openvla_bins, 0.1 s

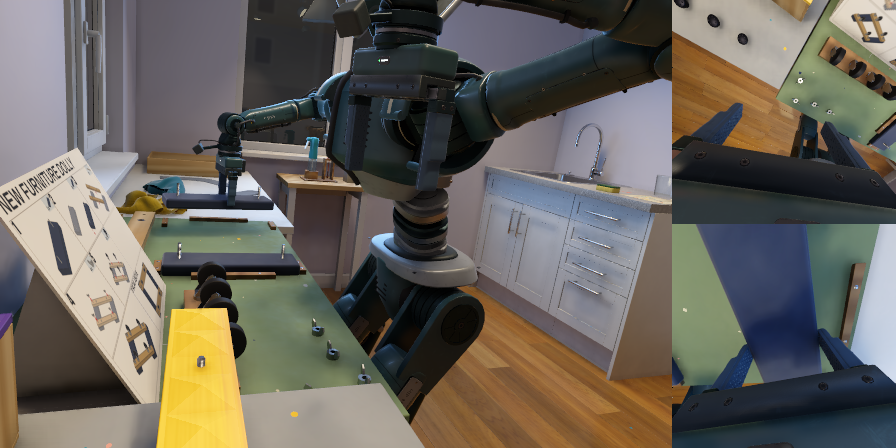R -314 -75 1317, -12 97 23, -46 -26 85, 89. L 55 -60 493, -11 97 23, -55 -26 79, 110. Base. Camera 370, 11 -97 -23

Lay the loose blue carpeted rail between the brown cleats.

125 129 144 126 137 130 181 128 128 128 128 128 128 255 128 128 128
